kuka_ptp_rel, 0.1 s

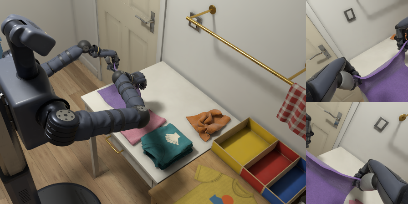R joints 70 5 -91 81 18 -65 85, 612 121 941, 26 14 -96, 95 14 28, 0, tips 14 37 126, 20 50 125, 4 49 125, -12 47 122, -28 49 109. L joints 13 34 1 99 50 -56 0, 596 326 939, 27 -28 -92, -95 7 -30, 0, tips 14 -36 125, 17 -50 125, 4 -49 126, -13 -47 122, -28 -49 110. Torso joints 751. Base. Camera -139 -983 2095, 45 57 -69, 82 -57 6

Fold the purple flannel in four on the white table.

R: PTP_REL {A1 -1.23, A2 0.77, A3 -0.82, A4 1.80, A5 -4.05, A6 -0.41, A7 2.26}
L: PTP_REL {A1 -2.69, A2 -0.49, A3 0.95, A4 1.41, A5 -0.06, A6 2.92, A7 -1.41}
